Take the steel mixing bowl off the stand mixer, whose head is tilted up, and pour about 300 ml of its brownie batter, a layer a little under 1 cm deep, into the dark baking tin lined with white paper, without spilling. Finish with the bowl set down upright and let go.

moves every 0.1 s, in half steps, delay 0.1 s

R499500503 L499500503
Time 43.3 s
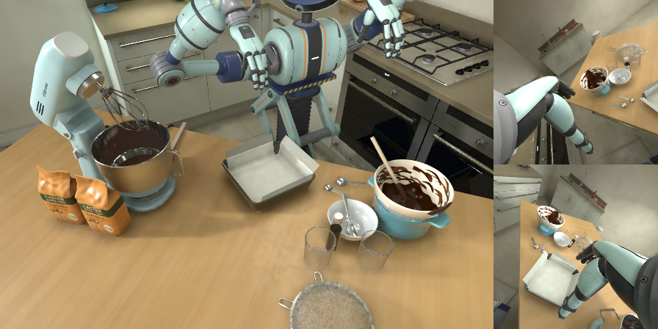C542 R499615471499600500548501412096t515488623i521606624m504606625r487607622e429623505 L585601483501600500452501588096t515512623i521394624m504394625r487393622e631577559

Rt507504501i500503499m500501500
Rt537527501i501509496m500509499r500504499
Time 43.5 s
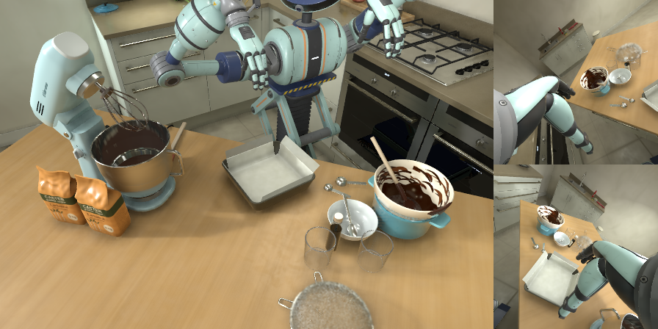C542 R499615471499600501548501412096t515488623i521606624m504606625r487607622e429623505 L585601483501600500452501588096t515512623i521394624m504394625r487393622e631577559

Rt557557487i503525486m500522495r499513495
R498498504t548581466i505530479m500538483r497528485
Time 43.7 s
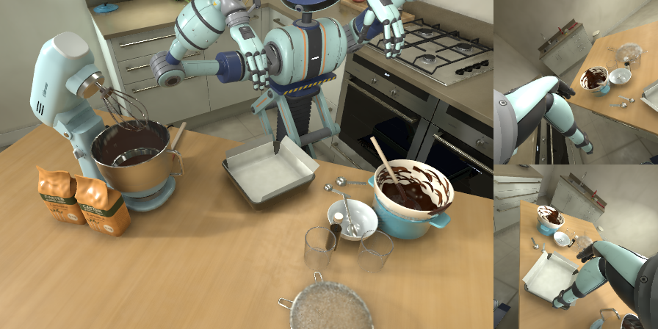C542 R499615471499600501548501412094t541503625i522611622m504613625r487609621e429623505 L585601483501600500452500588096t515512623i521394624m504394625r487393622e631577559

Rt508585454i504527478m500534480r496530480
Rt485558465m501520484r496520485
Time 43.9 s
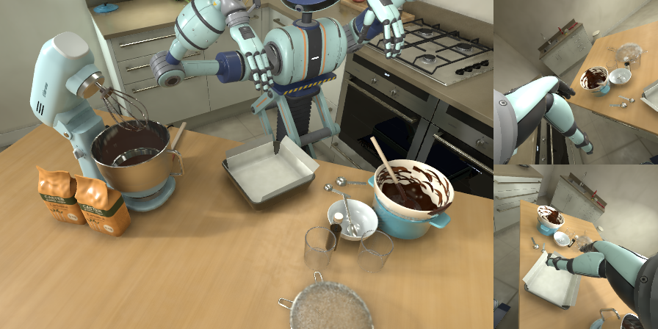C542 R499615471499600501548501412063t579558602i525632609m504640614r485629612e429623505 L585601483501600500452500588096t515512623i521394624m504394625r487393622e631577559

Rt480528484i501506494m501508492r498509492
Ri500498501m500502497
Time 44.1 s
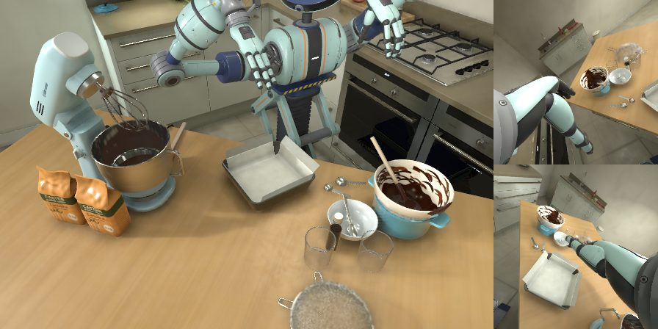C542 R499615471499600501548501412034t565597578i526640601m504651604r483642601e429623505 L585601483501600500452500588096t515512623i521394624m504394625r487393622e631577559

Ri499481511m500490508r500496503
Rt501498502i498458512m500464517r502476513
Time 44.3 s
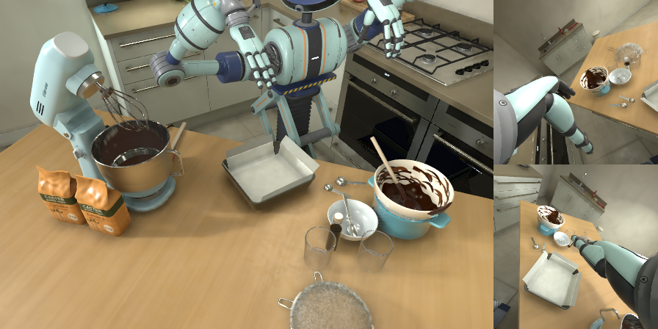C542 R499615471499600501548501412029t560601576i526638603m504652603r483643600e429623505 L585601483501600500452500588096t515512623i521394624m504394625r487393622e631577559

Rt501497503i498450501m500444511r503453513
Rt502497503i498464493m500450498r503451503
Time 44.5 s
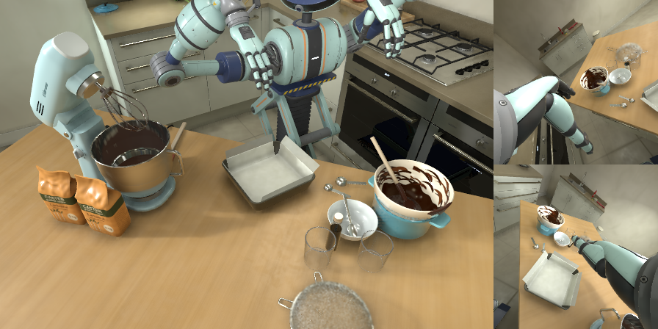C542 R499615471499600501548501412001t560600577i524607614m504626618r484626611e429623505 L585601483501600500452500588096t515512623i521394624m504394625r487393622e631577559

Rt504496502m500471492r502465494
Ri500495497
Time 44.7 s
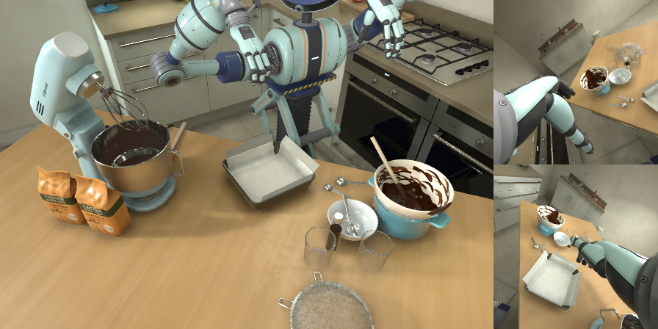C542 R499615471499600501548501412000t561598579i523583607m504590614r486590612e429623505 L585601483501600500452500588096t515512623i521394624m504394625r487393622e631577559

Rm500496498r500493496
Ri500499499
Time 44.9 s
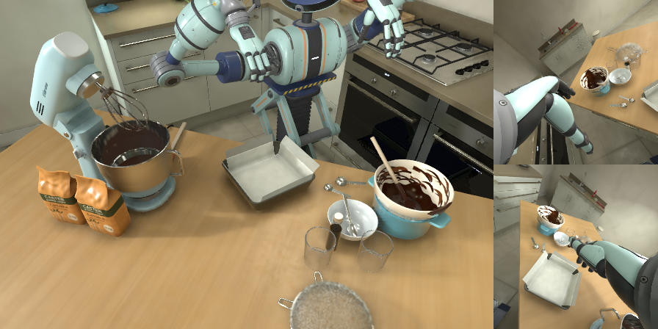C542 R499615471499600501548501412000t564596580i523581606m505585612r487581608e429623505 L585601483501600500452500588096t515512623i521394624m504394625r487393622e631577559

R496498500499500503500 L503496505
R492500495497500507500 L510494505500498500500
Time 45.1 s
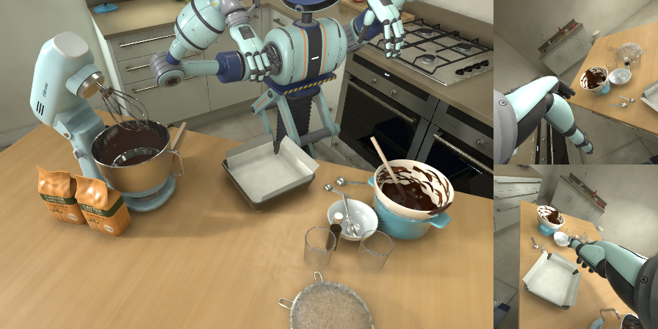C542 R499615471499600501548501412000t564595580i523580605m505584611r486579606e429623505 L585601483501600500452500588096t515512623i521394624m504394625r487393622e631577559

R487502487494502513500 L523490507500496500500
R479506477491502520500 L537486508500492500500
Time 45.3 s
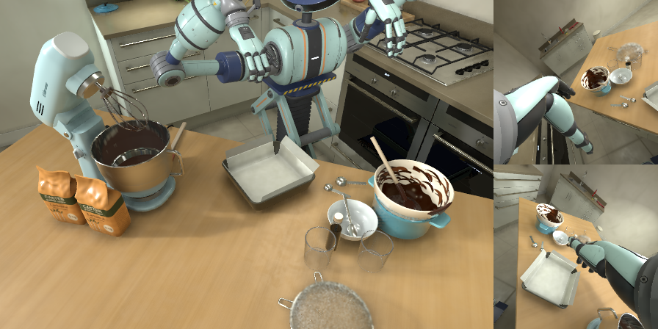C542 R498615470496600499547501412000t564595580i523580605m505584611r486579606e430623505 L586600483501600500452500588096t515512623i521394624m504394625r487393622e631577560

R471508468488502526500 L545482508500492500500
R466510462484502531500 L546480510500492500500
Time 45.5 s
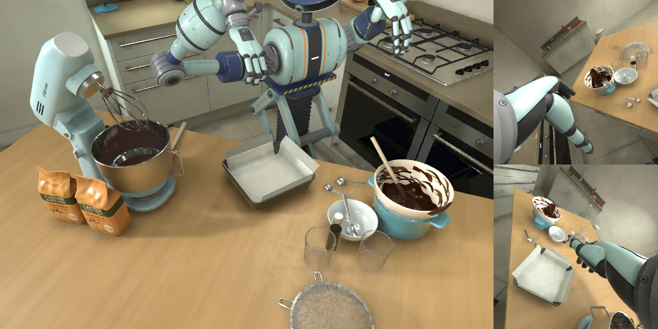C542 R495616467488599496547502412000t564595580i523580605m505584611r486579606e430622504 L591599483501600500449500586096t515512623i521394624m504394625r487393622e633577561

R463512462483502534500 L537484508500492500500
R462512460482502536500 L527488507
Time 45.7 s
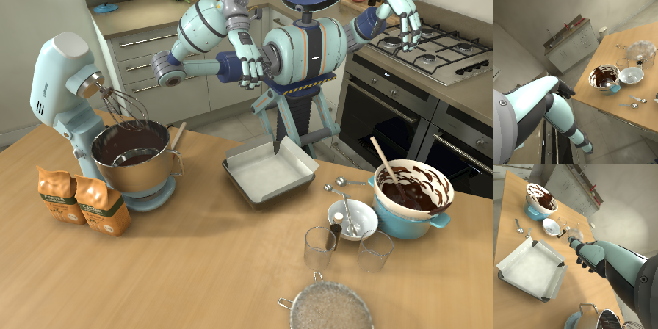C542 R491617462476597490546502411000t564595580i523580605m505584611r486579606e430622504 L596597484501600500446500584096t515512623i521394624m504394625r487393622e635577562

R462512460484504535500 L512494504500498500500
R461512458484504535500
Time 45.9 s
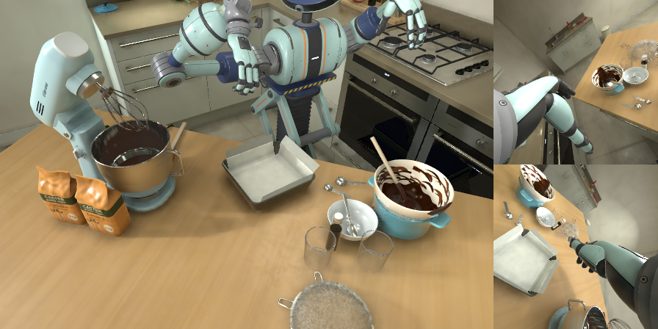C542 R487618458463592485544503410000t564595580i523580605m505584611r486579606e431623503 L599596484501600500445500584096t515512623i521394624m504394625r487393622e636578563

R461512458484502535500
R461514458484502535500 L498498504
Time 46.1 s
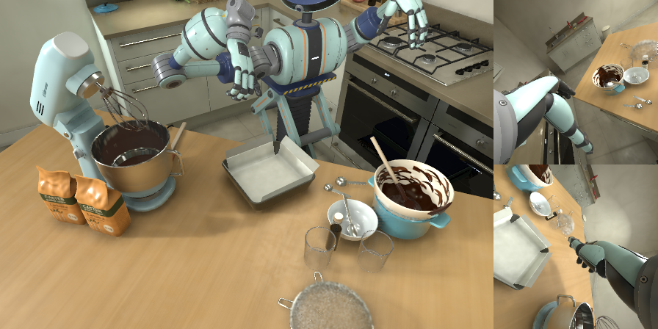C542 R482619453451585481543504410000t564595580i523580605m505584611r486579606e431624503 L599596484501600500445500584096t515512623i521394624m504394625r487393622e637578564

R464514459481502535500
R464514459482502536500
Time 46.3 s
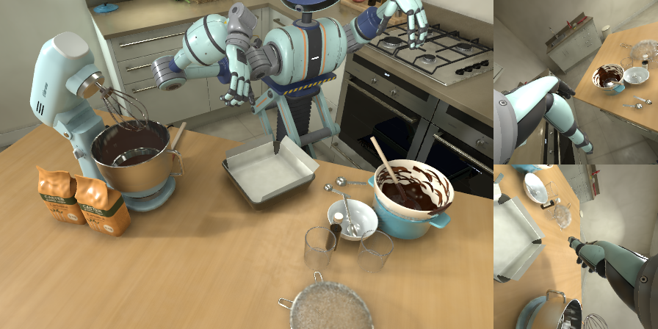C542 R478621448441577477541504409000t564595580i523580605m505584611r486579606e430625503 L599596484501600501445500584096t515512623i521394624m504394625r487393622e637578564

R461514458484502535500
R461514458483502534500
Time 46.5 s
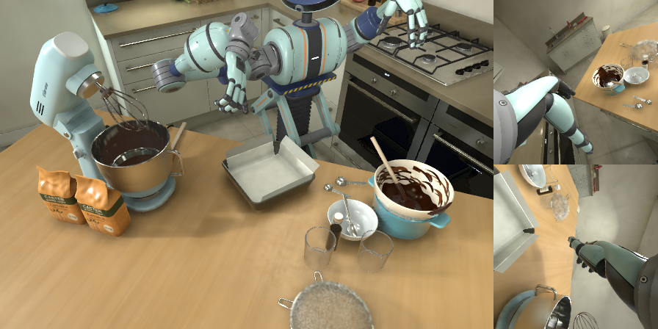C542 R473622443431567473540504408000t564595580i523580605m505584611r486579606e430628502 L599596484501600500445500584096t515512623i521394624m504394625r487393622e637578564

R459518459483502534500
R458522462484502535500
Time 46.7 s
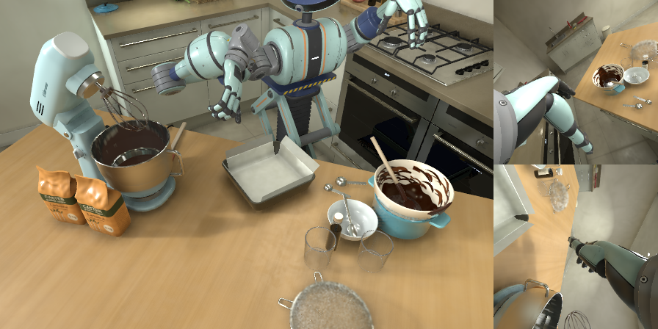C542 R469623438423556470539503408000t564595580i523580605m505584611r486579606e429631503 L599596484501600500445500584096t515512623i521394624m504394625r487393622e637578564

R456532466482502536500
R454542470482502536500
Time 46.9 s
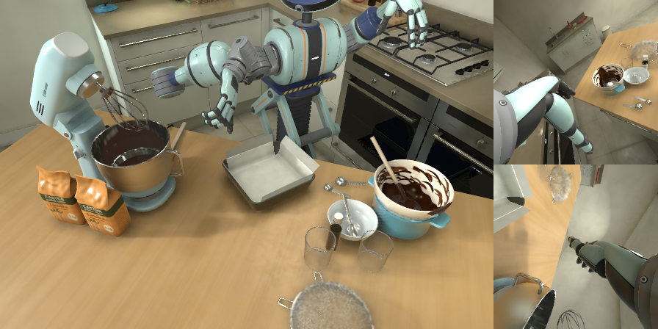C542 R464626433416544468537503407000t564595580i523580605m504584611r486579606e428634504 L599596484501600500445500584096t515512623i521394624m504394625r487393622e637578564

R451548473483502534500
R451554476483502534500
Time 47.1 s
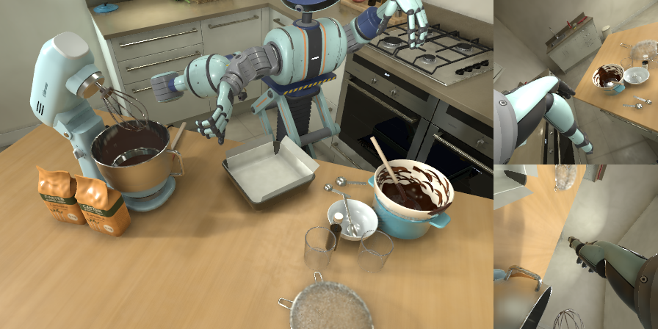C542 R459630430411530466536502407000t564595580i523580605m504584611r486579606e426640506 L599596484501600500445500584096t515512623i521394624m504394625r487393622e637578564

R453554480485502533500
R457548484485502530500
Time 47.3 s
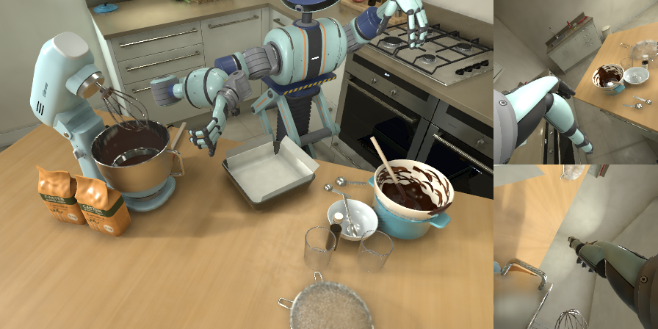C542 R454636427408517466535501406000t564595580i523580605m504584611r486579606e424645510 L599596484501600500445500584096t515512623i521394624m504394625r487393622e637578564

R467536487488500523500
R477524493493500516500
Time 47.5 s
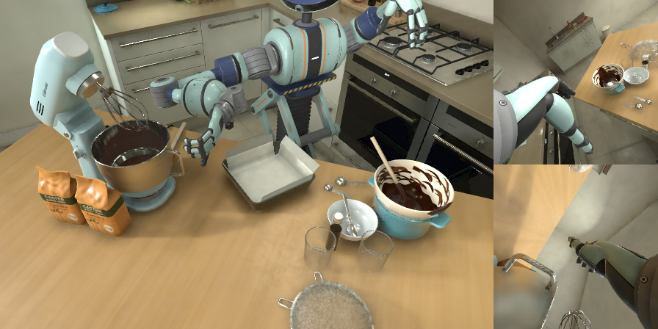C542 R450640425406506466534500406000t564595580i523580605m504584611r486579606e422649513 L599596484501600500445500584096t515512623i521394624m504394625r487393622e637578564

R489510497498500508500
R494502501499500503500
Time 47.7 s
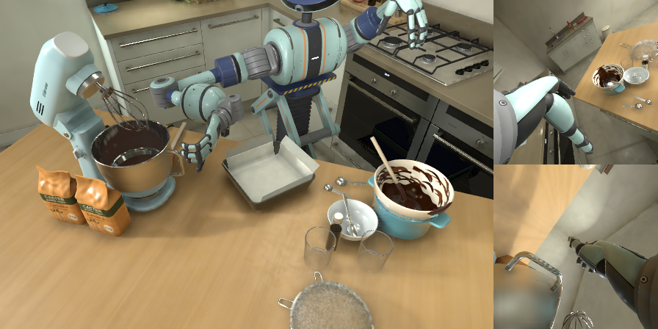C542 R448642425406501466534500406000t564595580i523580605m504584611r486579606e421651516 L599596484501600500445500584096t515512623i521394624m504394625r487393622e637578564

hold
hold
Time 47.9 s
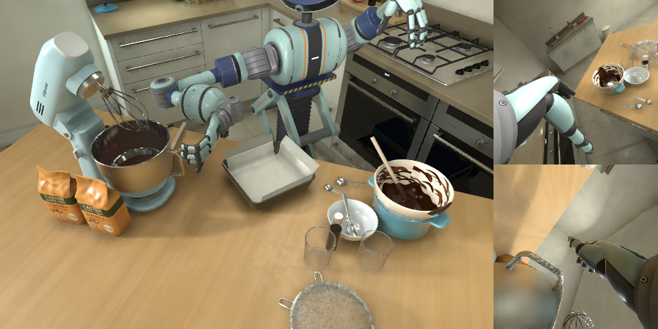C542 R448642424406500466534500406000t564595580i523580605m504584611r486579606e421651516 L599596484501600500445500584096t515512623i521394624m504394625r487393622e637578564

hold
hold
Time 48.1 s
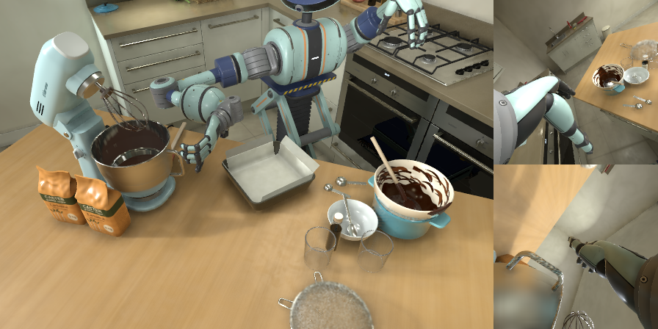C542 R448642424406500466534500406000t564595580i523580605m504584611r486579606e421651516 L599596484501600500445500584096t515512623i521394624m504394625r487393622e637578564

hold
R498496504 L496498505
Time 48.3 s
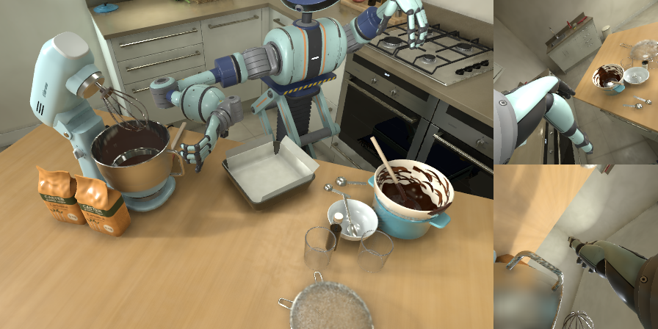C542 R448642424406500466534500406000t564595580i523580605m504584611r486579606e421651516 L599596484501600500445500584096t515512623i521394624m504394625r487393622e637578564

hold
hold
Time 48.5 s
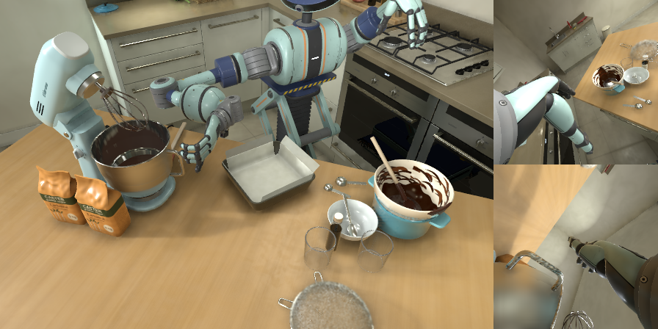C542 R447642425406500466534500406000t564595580i523580605m504584611r486579606e421651516 L598596485501600500445500584096t515512623i521394624m504394625r487393622e637577564

hold
hold
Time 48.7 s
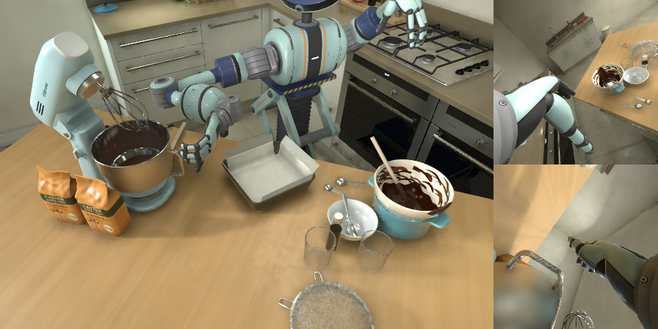C542 R447642425406500466534500406000t564595580i523580605m504584611r486579606e421651516 L598596485501600500445500584096t515512623i521394624m504394625r487393622e636577564

R495504503
R493510504
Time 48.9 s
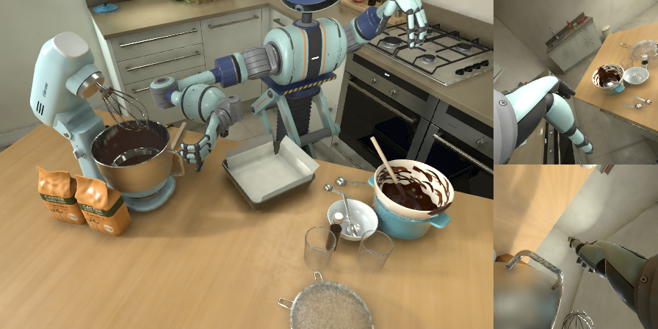C542 R447642425406500466534500406000t564595580i523580605m504584611r486579606e421651516 L598596485501600500445500584096t515512623i521394624m504394625r487393622e636577564

R487520506e505500490
R483530506e505504492
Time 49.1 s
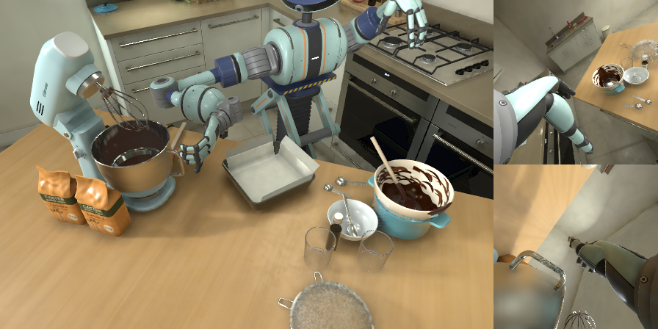C542 R447644425406500466534500406000t564595580i523580605m504584611r486579606e421651517 L598596485501600500445500584096t515512623i521394624m504394625r487393622e636577564

R476538507
R475544508
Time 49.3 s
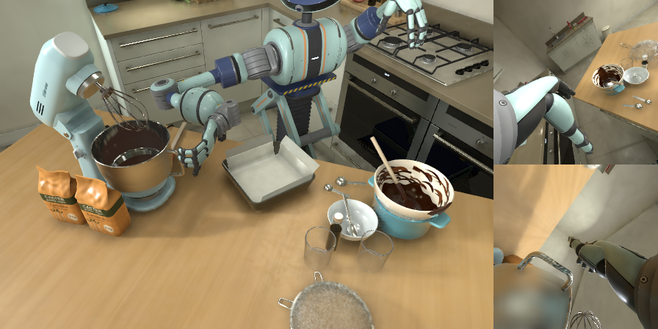C542 R445647425406500466534500406000t564595580i523580605m504584611r486579606e420654519 L598596485501600500445500584096t515512623i521394624m504394625r487393622e636578564

R475544508
R475544508e498488501
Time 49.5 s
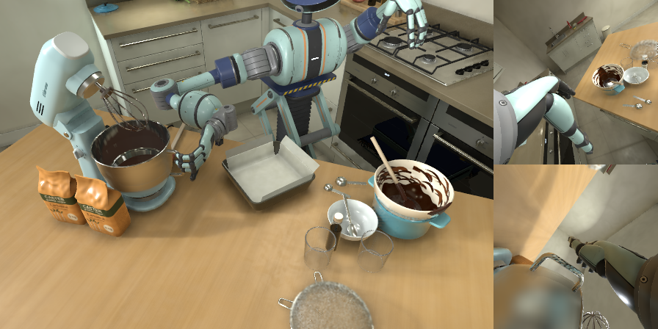C542 R442652426406500466534500406000t564595580i523580605m504584611r486579606e419656522 L598596485501600501445500584096t515512623i521394624m504394625r487393622e636578564

R472538508
R474530507
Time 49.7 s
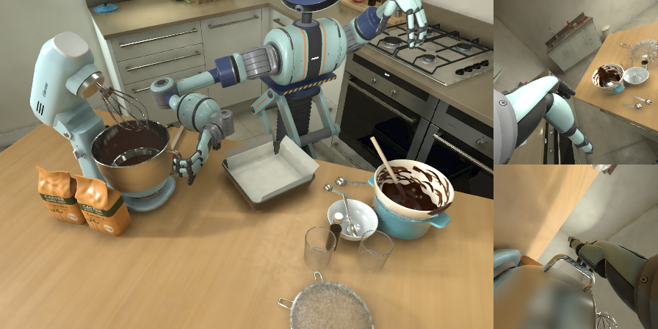C542 R440657426406500466534500406000t564595580i523580605m504584611r486579606e418656524 L598595485501600500445500584096t515512623i521394624m504394625r487393622e636578564

R476520507
R479510508
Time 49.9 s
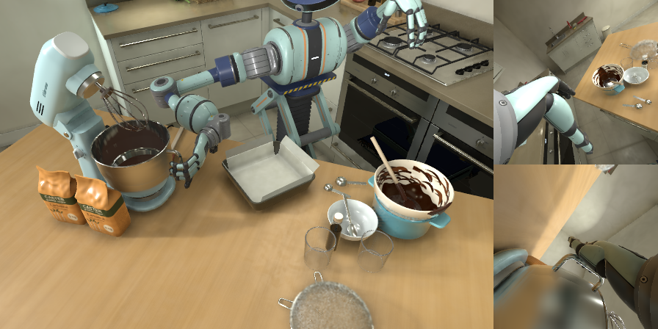C542 R437660427406500466534500406000t564595580i523580605m504584611r486579606e418657527 L598596485501600500445500584096t515512623i521394624m504394625r487393622e637577564

R483504506
R489502504
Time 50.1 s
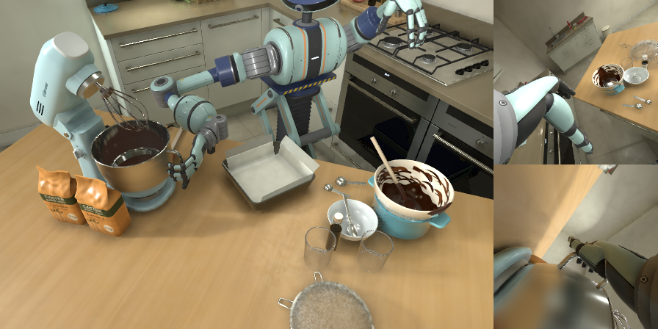C542 R435661427406500466534500406000t564595580i523580605m504584611r486579606e417658529 L598596485501600501445500584096t515512623i521394624m504394625r487393622e637577564

hold
hold
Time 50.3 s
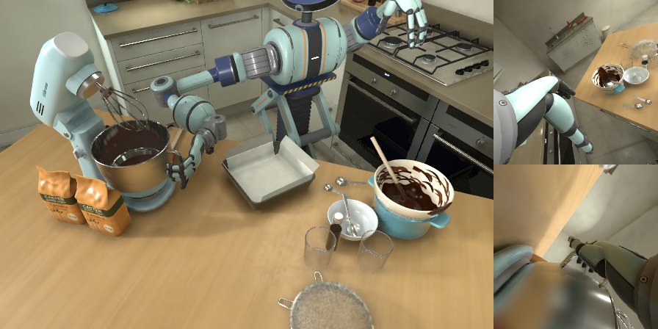C542 R434661428406500466534500406000t564595580i523580605m504584611r486579606e417658530 L598596485501600500445500584096t515512623i521394624m504394625r487393622e637577564

hold
R498498501i500491495m500489495r501490495
R497498499i500487493m500486492r501486492
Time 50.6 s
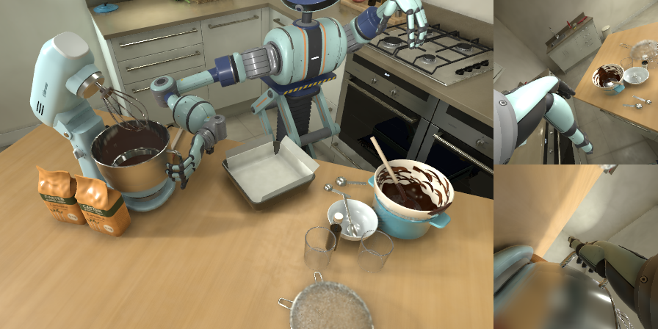C542 R434661428406500466534500406000t564595580i523580605m504584611r486579606e417658530 L598596485501600500445500584096t515512623i521394624m504394625r487393622e637577564

R497498499i500488492m500486492r501487492
R497498499i499489491m500488490r501489491
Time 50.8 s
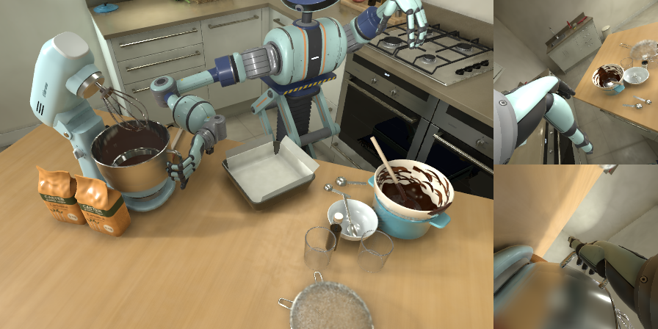C542 R434661427406500466534500406000t565595580i523572600m505574606r487570601e417658530 L598596485501600500445500584096t515512623i521394624m504394625r487393622e637577564

R497496499i499491491m500490490r500490490
R497496499i500492490m501491489r500492489
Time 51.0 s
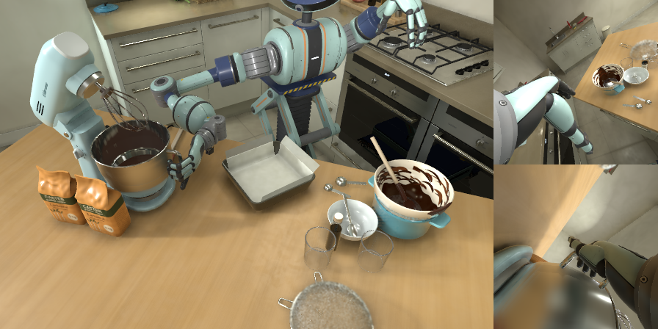C542 R434661427406500466534500406000t565595580i523565595m504566600r488562596e417658530 L598596485501600500445500584096t515512623i521394624m504394625r487393622e637577564

R497498499i500494490m501493489r500494489
R497498499i500494490m500493489r500494489
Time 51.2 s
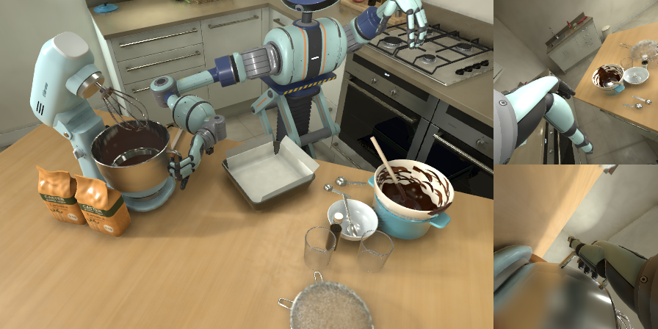C542 R434661427406500466534500406000t565595580i522559588m505560593r488556588e417658530 L598596485501600500445500584096t515512623i521394624m504394625r487393622e637577564

R497498499i500494489m500493488r500494489
R497498499i500494489m500494488r500494488
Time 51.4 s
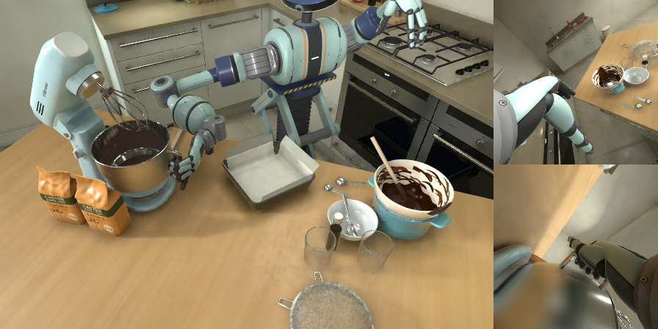C542 R434661426406500466534500406000t565595580i522555581m505555585r488552581e417658530 L598596485501600500445500584096t515512623i521394624m504394625r487393622e637577564

R498498501500498500500i500495489m500495488r500495488
R500498507500494500500i500501500m500501500r501500500
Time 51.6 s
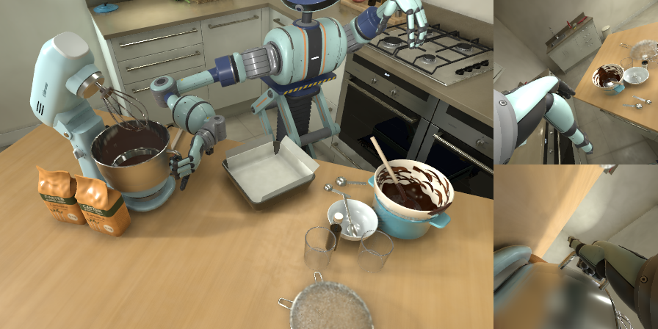C542 R434661426406500466534500406000t565595580i522551574m505551577r488548573e417658529 L598596485501600500445500584096t515512623i521394624m504394625r487393622e637577564

R499498514500488500500i500501500m500501500r500501500
R500498519499484498500i500500499m500500499r500500499
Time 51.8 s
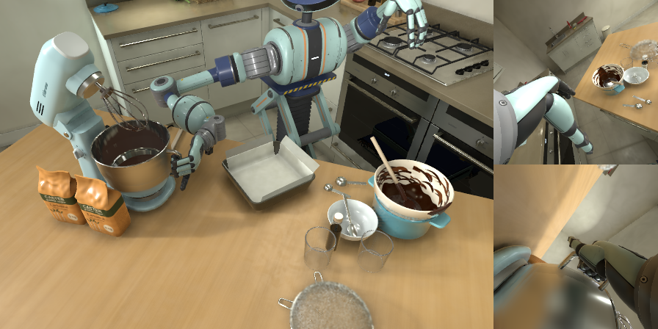C542 R434661426407500464536500407000t565595580i522549570m505549572r488546568e417658531 L598596485501600501445500584096t515512623i521394624m504394625r487393622e637577564

R502498522499480498500t497502499i500500499m500500499r500500499 L499498505
R501500525500476500500t495503499i500500498m500500498r500500499e495516538
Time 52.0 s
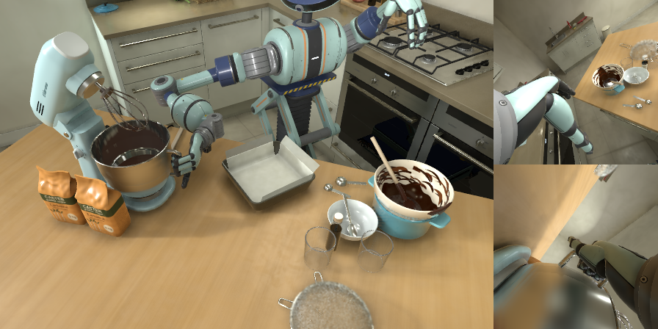C542 R435661427409500459541500409000t565595580i522550571m505550573r488547569e416660535 L598596484501600501445500584096t515512623i521394624m504394625r487393622e637577564

R499498529500472500500t495502499i500500498m500500497r500500498
R499498529500472500500t496502499
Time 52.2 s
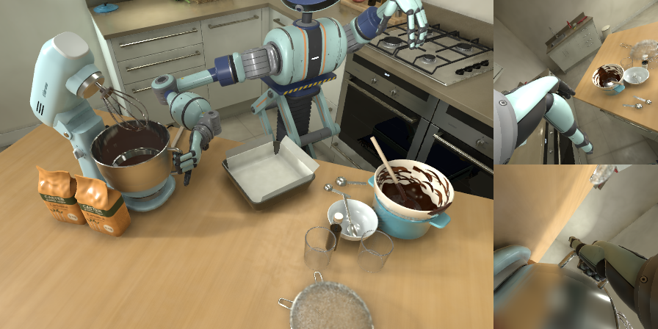C542 R435661429412500452548500412000t562597579i522550570m505550572r488547569e415662541 L599596484501600501445500584096t515512623i521394624m504394625r487393622e637577564

R497500530500472500500t496502499i500500497m500500497r500500498
R496500528500472500500t496502499i500500496m500500496r500500497
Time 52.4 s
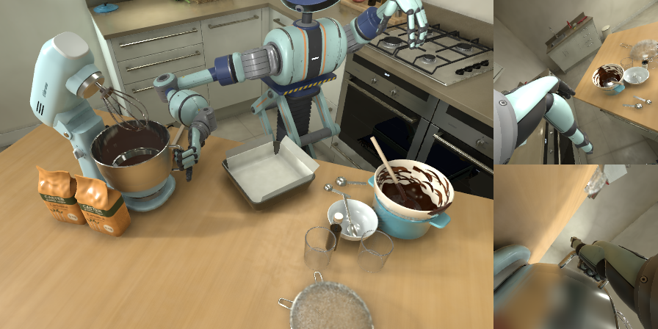C542 R436661431418500443557500418000t559598579i522550568m505550570r488547567e415664548 L599596485501600501445500584096t515512623i521394624m504394625r487393622e636578564

R494500529500472500500m500500496r500500497
R493500527500474500500i501500497m500500496r500500497
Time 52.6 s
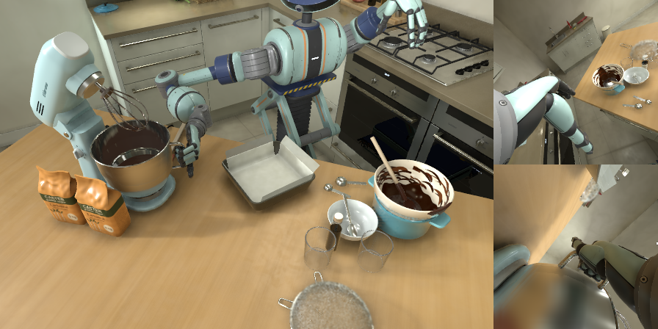C542 R436661434424500436564500424000t557599578i522551566m505550568r488548566e415664556 L599596485501600501445500584096t515512623i521394624m504394625r487393622e636578564

R492500526502474499500t498500500i501500497m500501496r500500497
R491500524502474499500i500501497m500501496r500500497
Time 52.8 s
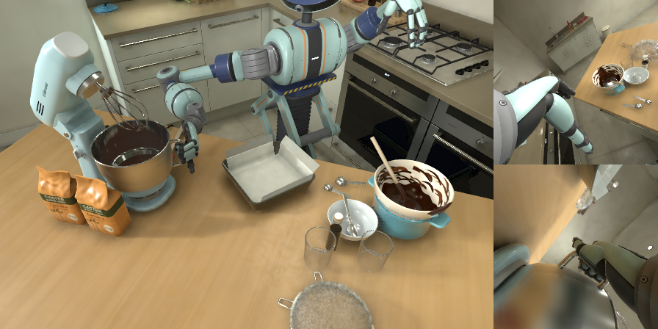C542 R436661436430500429571500430000t556600578i523551565m505550565r488547564e416663563 L599596485501600501445500584096t515512623i521394624m504394625r487393622e636578564

R490500522500476500500i500501497m500501496r499500497
R491500520500478500500i500501497m500501496r499501497
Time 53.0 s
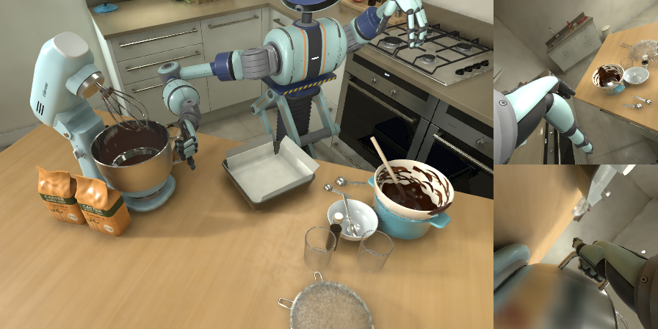C542 R436661438437500423577500437000t554600578i523551563m505550564r488548562e416661568 L598596485501600501445500584096t515512623i521394624m504394625r487393622e636578564

R491500517500484500500i500501497m500501496r500501497
R494500513500490500500i500501497m500501496
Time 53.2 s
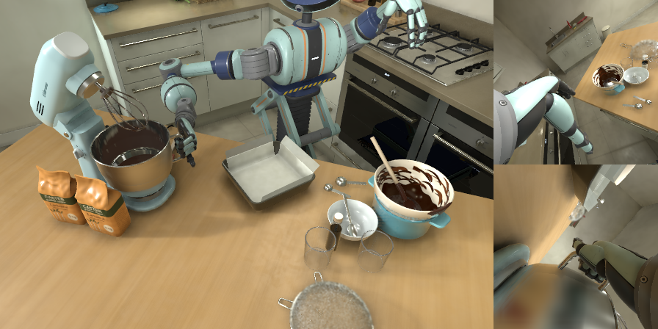C542 R436660439443500418582500443000t554600578i523550563m505549562r487548561e417660573 L599596485501600501445500584096t515512623i521394624m504394625r487393622e636578564

R495500508i500501497m500501496r500501497
Ri500501497m500501496
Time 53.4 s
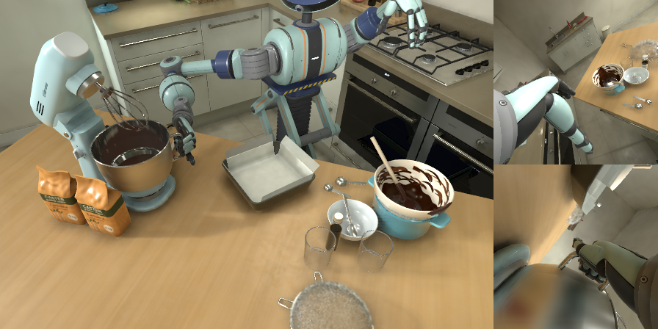C542 R436661441446500416584500446000t554600578i523550562m505548561r488547560e417659574 L599596485501600501445500584096t515512623i521394624m504394625r487393622e637578564

Ri500501497m500501496r500501497
Ri500501497m500501496r500501497
